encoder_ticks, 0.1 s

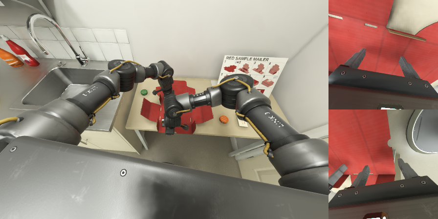R joints 76 -6 -112 99 -71 -31 97, 406 36 45, 23 8 -97, -96 -12 -24, 80. L joints 76 2 -104 48 -63 4 55, 612 62 36, 2 -14 -99, 99 12 0, 95. Torso joints 795. Base. Camera 119 12 697, 53 10 -84, 18 -98 0
2913,1980,774,3179,1243,1691,3154,80,2911,2068,860,2597,1332,2090,2675,95,795,0,0,2048

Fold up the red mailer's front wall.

2904,1982,769,3168,1253,1686,3143,80,2907,2062,856,2583,1336,2094,2669,95,795,0,0,2048
